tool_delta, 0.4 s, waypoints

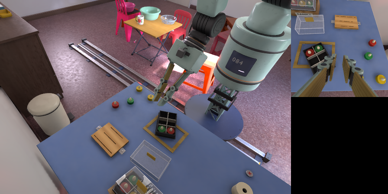R 90 497 469, -43 83 -36, -64 -1 76, 22. Camera 588, 4 72 69, 100 -6 0

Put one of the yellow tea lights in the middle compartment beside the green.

R470580496495500504500
